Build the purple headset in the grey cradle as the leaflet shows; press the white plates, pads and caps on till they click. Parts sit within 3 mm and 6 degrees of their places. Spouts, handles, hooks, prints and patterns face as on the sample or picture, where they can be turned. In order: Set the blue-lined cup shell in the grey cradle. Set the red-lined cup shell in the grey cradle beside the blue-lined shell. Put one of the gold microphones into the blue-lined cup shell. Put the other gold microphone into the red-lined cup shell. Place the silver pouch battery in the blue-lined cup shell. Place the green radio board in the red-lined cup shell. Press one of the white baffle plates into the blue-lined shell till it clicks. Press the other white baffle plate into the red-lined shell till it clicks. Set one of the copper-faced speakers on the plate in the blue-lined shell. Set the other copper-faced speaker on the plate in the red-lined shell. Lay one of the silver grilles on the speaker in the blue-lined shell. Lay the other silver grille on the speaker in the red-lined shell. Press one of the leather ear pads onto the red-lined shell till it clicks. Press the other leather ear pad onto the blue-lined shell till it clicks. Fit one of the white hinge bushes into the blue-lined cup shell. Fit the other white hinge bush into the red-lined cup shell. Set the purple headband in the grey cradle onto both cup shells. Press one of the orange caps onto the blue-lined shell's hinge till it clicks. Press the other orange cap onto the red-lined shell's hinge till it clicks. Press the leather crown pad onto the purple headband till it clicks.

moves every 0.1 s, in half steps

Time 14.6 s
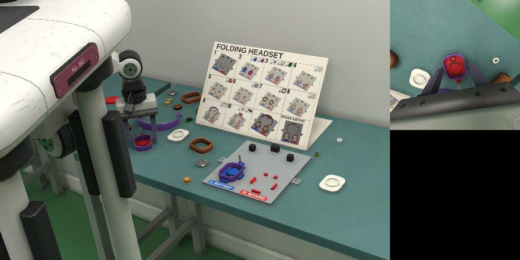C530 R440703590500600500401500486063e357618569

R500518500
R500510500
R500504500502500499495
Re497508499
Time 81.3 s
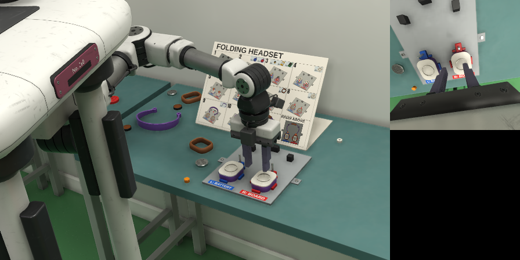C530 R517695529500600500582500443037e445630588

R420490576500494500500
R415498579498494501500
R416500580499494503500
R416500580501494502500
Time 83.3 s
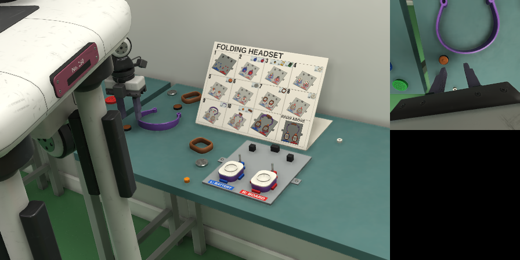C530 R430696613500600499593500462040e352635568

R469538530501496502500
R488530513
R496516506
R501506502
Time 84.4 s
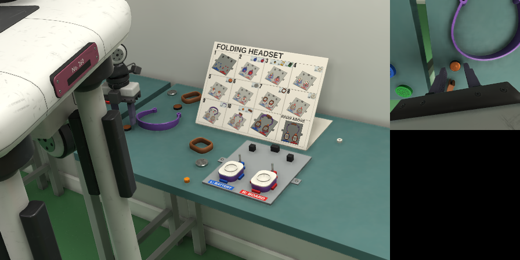C530 R426702617499600500593501464040e351638567

R500518500
R500520500
R500516500
R500510500502500499500
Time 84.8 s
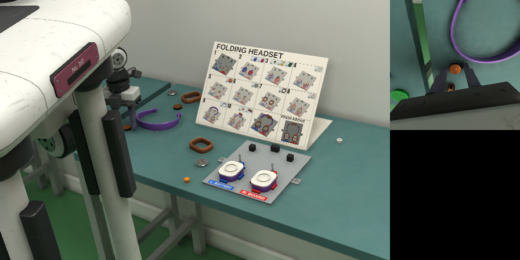C530 R426706617500600499593500464040e351640567

hold
hold
R500500500500500500484
hold
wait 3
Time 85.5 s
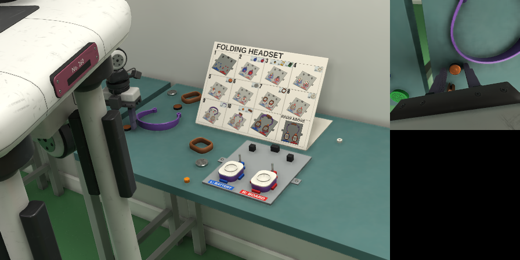C530 R426706617500600500593500464040e350640567

hold
hold
hold
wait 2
R501484497
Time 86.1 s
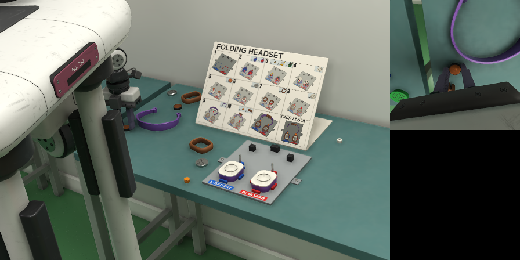C530 R426706617500600500593500464028e350640567

R506464493
R520448479500498500500
R540444461500496500500e513478510
R560454440500494500500
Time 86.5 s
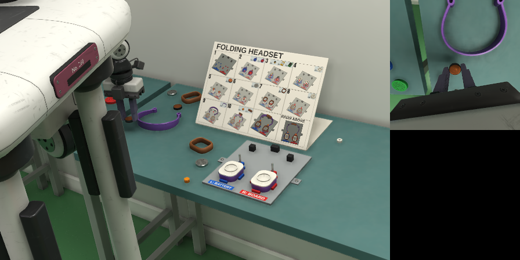C530 R432696611500600501594500466028e351636567

R574470426498492501500
R580484419498492501500
R581494417500492500500
R581500417499492498500
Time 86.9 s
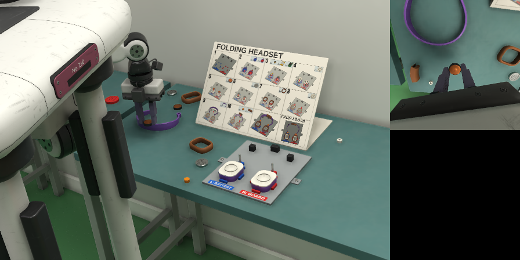C530 R448693594500600501596500471028e358632574

R581500417499492498500
R582500418499492498500
R582500418500492500500
R584500418498492501500
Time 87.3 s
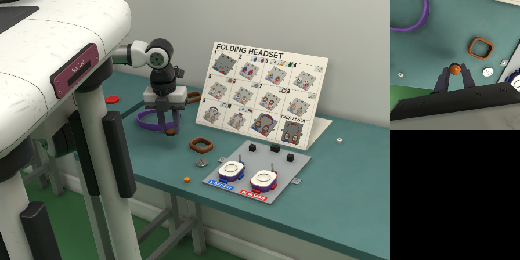C530 R465693577500600500597500477028e372631583

R583500416498492501500
R581500417499492498500
R581500417499492498500e609502532
R581500417500492500500
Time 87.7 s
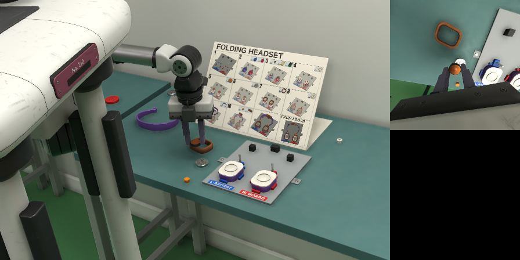C530 R482693560500600500598500483028e394629591

R582502418500492500500
R577506423499492498500
R570510427499492498500
R556514441
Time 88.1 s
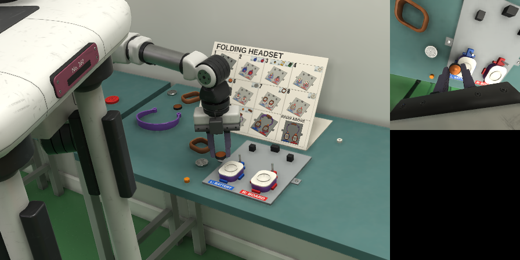C530 R497694544500600500599500488028e419629593

R540518461500496500500
R522516479
R510512492
hold
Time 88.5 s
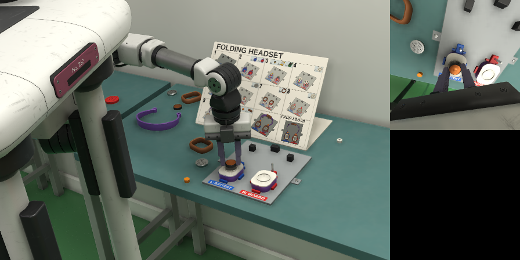C530 R501697540500600500599500490028e428630592

hold
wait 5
R498502501
R498504501
R498508501
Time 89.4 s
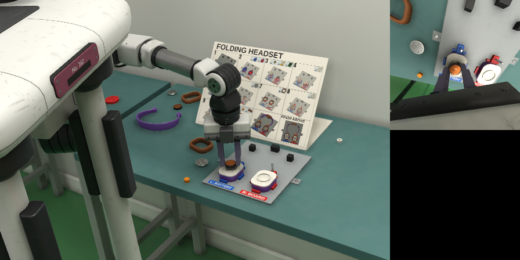C530 R501698540500600500599500490028e428630592

R500510500
R500512500
R500508500
R500504500
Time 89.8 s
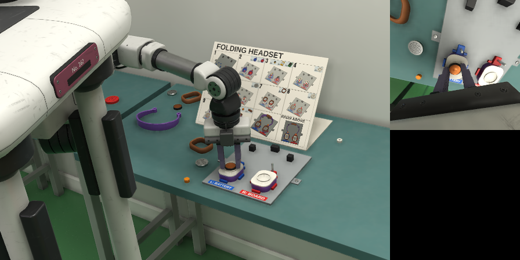C530 R501700540500600500599500490028e428631593

hold
hold
R500500500500500500510
R500500500500500500504
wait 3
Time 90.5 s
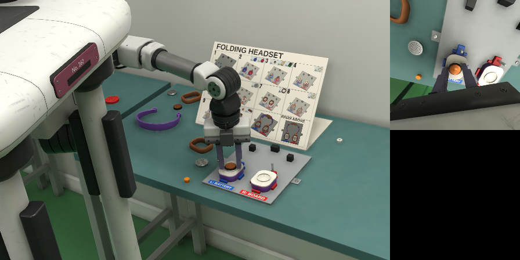C530 R501700540500600500599500490032e428631592

hold
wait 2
R500484500
R497470503
R484464526
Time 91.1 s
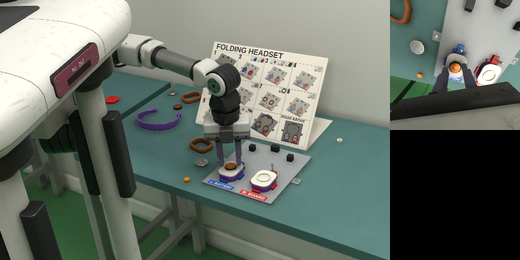C530 R501697540500600500599500490032e427630592

R469468553500500500509
R455478578
R447490590
R442498594
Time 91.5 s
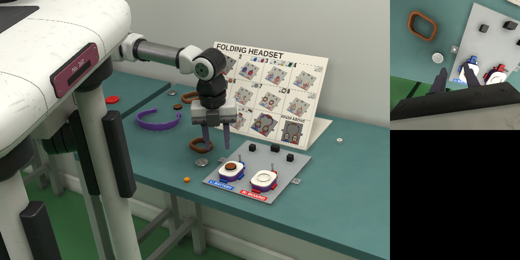C530 R493692554501600500599500490041e410628593

R441500596
R441500596
R443500595e416516483
R446500597e431516482
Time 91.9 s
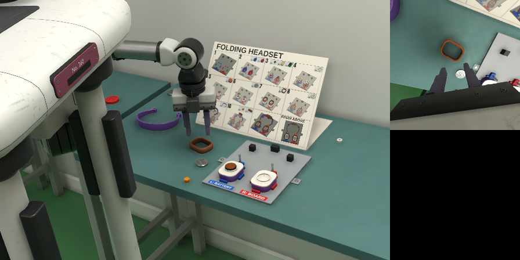C530 R482692572501600500599499489041e391630590

R451500599e441508482
R457500603
R462500605500500500500
R466502606
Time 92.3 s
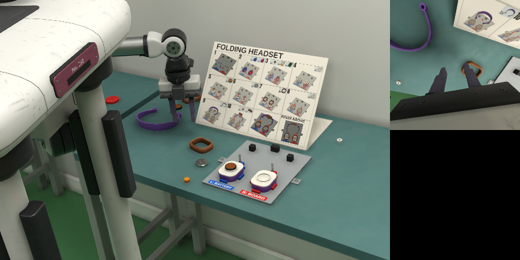C530 R471692596501600500599499489041e381631587

R473502607
R480500609
R486500611
R489504609
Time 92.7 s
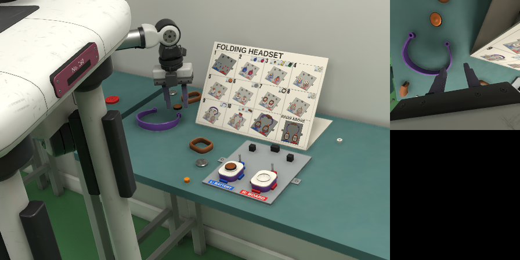C530 R467692618501600499599499489041e381632587

R493510608
R495522601
R496534588
R498540561
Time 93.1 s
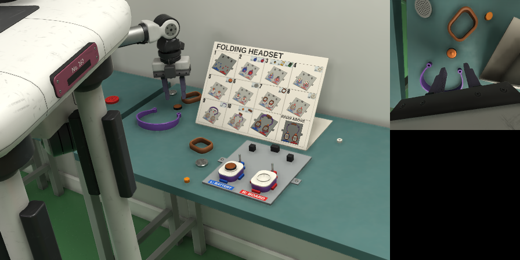C530 R465696639501600499599499489041e389635590

R501538534
R501528514501502502500
R501516504
hold
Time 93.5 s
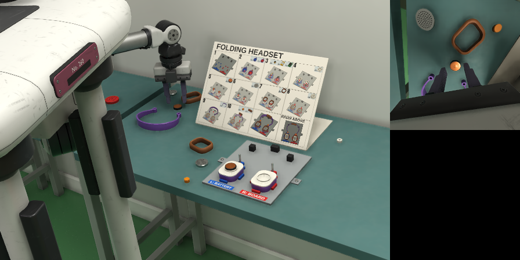C530 R465702644500600499599500489041e392638591

R502502499
hold
hold
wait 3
R500508500
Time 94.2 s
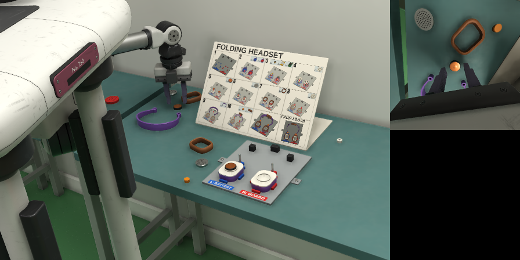C530 R465702644500600500599500489041e392639591

R500516500501500497500
R500520500
R500516500
R500510500
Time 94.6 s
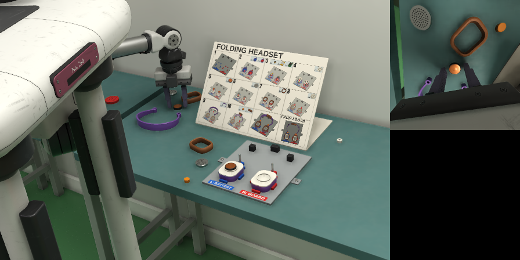C530 R465706644501600500599499489041e391640591

hold
hold
R500500500500500500484
hold
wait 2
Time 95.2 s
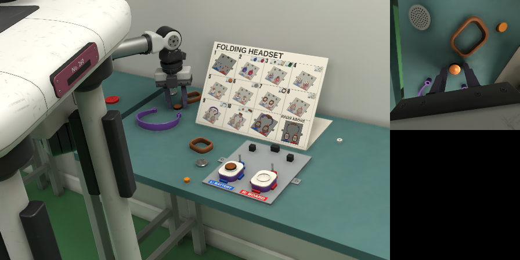C530 R465706644501600500599499489031e391641591

hold
hold
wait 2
R500482500
R500462496
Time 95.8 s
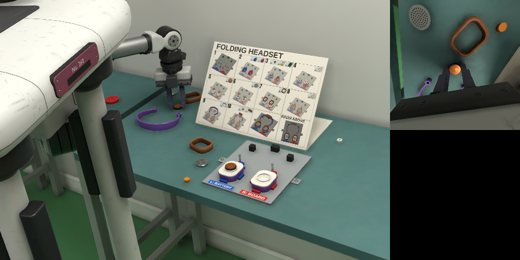C530 R465705644501600500599499489028e391640591

R504440477
R505430453
R511438423
R514456400
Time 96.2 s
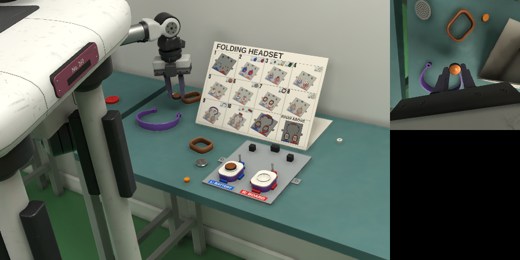C530 R466692635501600500599499489028e387633589

R518478388
R521492384e477498492
R527498384
R532500384498498501500
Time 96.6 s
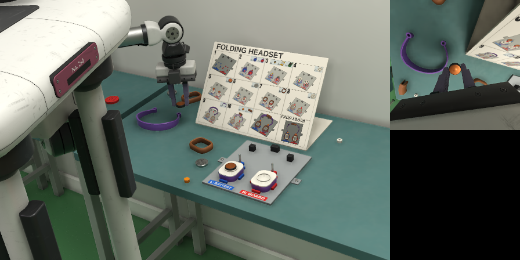C530 R471689611501600501599499489028e382631587

R539500386
R544500388
R550500392
R555500395
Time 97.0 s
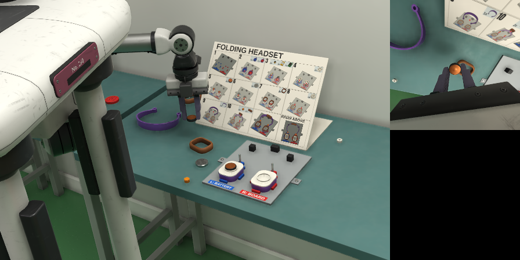C530 R478689591500600500599500490028e388629589

R563500398
R566500401
R569500402
R568500400
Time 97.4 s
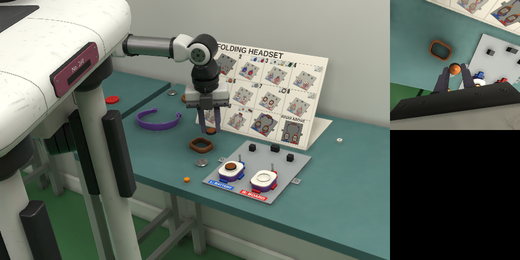C530 R493689567500600500599500490028e406627593

R567500403
R567500403
R567502403
R567504403
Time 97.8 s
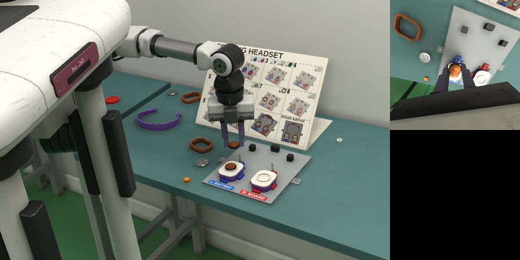C530 R505689549500600500599500490028e428626592

R564512406
R561520414
R546528432
R530532456
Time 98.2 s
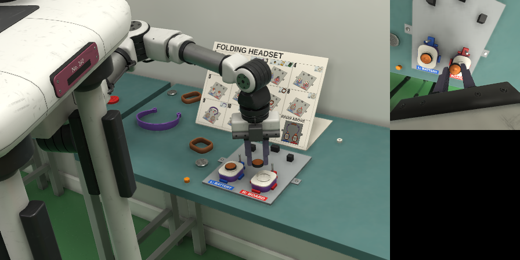C530 R519693529500600500599500490028e449627586

R515526479
R506516493
R502506499502498499500
R500502500
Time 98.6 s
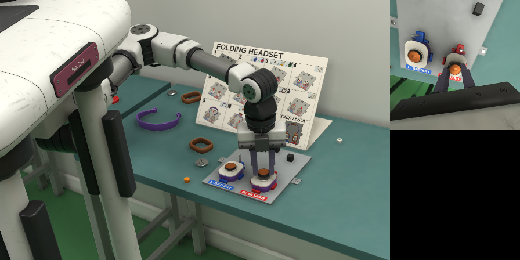C530 R521697526500600500599500490028e452629585

R500500500500500500500
hold
hold
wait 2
R498502501
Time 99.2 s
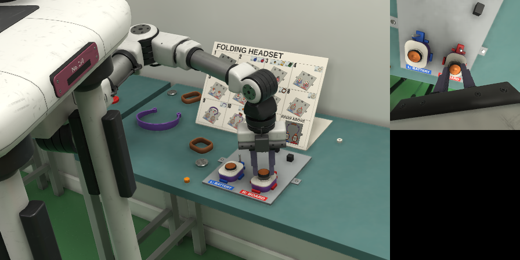C530 R521697526500600500600500490028e452629585

R498504501
R498508501
R500510500
R500512500
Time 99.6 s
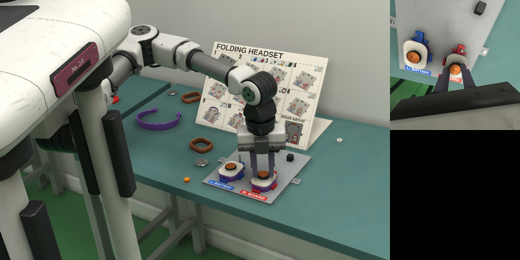C530 R520699526500600500599500490028e452630585

R500508500
R500504500
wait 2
R500500500500500500504
hold
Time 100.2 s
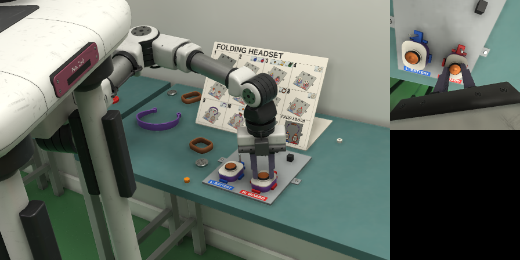C530 R520700526500600500600500490028e452630585

hold
hold
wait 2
R500484500
R498468505
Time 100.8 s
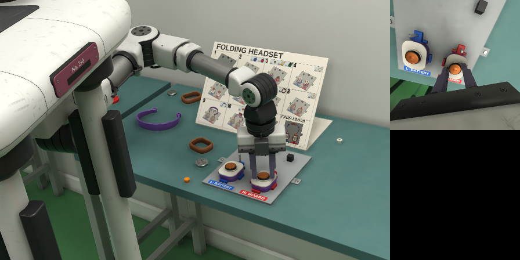C530 R520699526500600500600500490032e452630585

R480462525
R460468550500500500515
R443478574e407498532
R435490586e392506532
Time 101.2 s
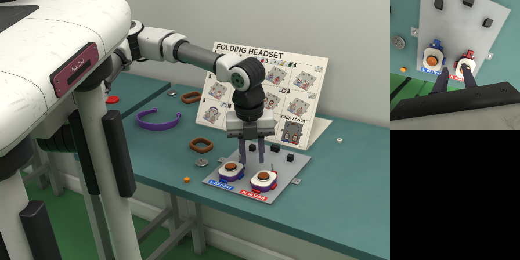C530 R515693533500600500600500490032e440627589

R432498589e387504525
R430498590
R430498590
R430500590
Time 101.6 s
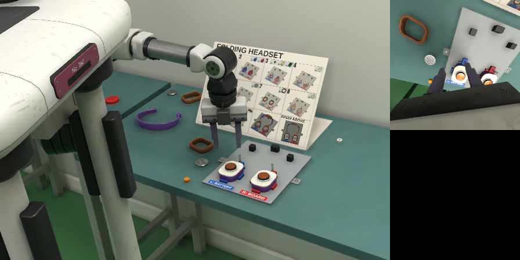C530 R499692554501600500599499490047e417627593

R432502589
R430500590
R430500590
R430500590500500500500
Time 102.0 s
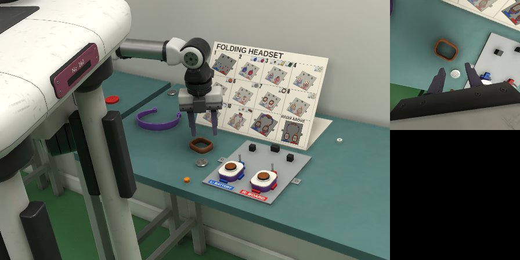C530 R484692573501600500599499490047e395628591

R435500592
R441500596
R447502600
R454502602
